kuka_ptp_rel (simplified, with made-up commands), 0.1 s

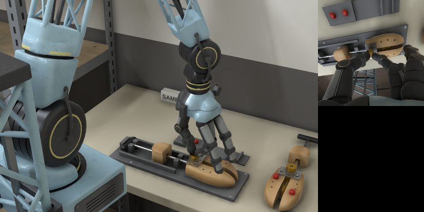R joints -6 19 -24 139 17 25 62, 456 -109 90, -1 -1 -100, -6 -100 1, 2, tips 0 -14 176, 30 97 176, 0 11 179, -30 98 175. Torso joints 470. Camera -390 -672 795, 67 55 -49, 63 -78 -1

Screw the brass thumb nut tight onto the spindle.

PTP_REL {A1 -2.14, A2 0.43, A3 -2.54, A4 0.00, A5 2.56, A6 0.52, A7 8.40}
GRIP(0.0)
